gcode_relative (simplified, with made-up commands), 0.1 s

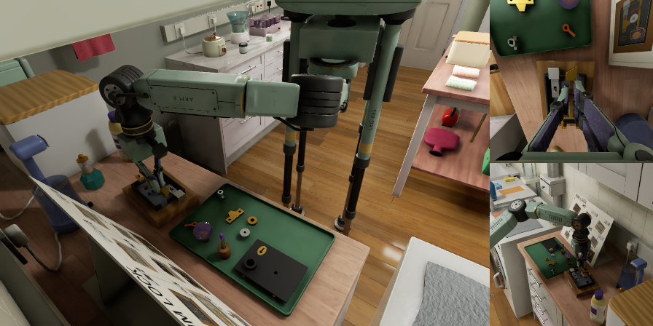R 659 -338 96, 0 0 -100, 93 -38 0, 6. Base. Camera 1054 85 549, -72 -33 -61, -38 93 -6

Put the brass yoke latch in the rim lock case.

G91 G1 X0.0 Y-2.4 Z-3.3 A0.0 B0.0 C0.0 S0.0
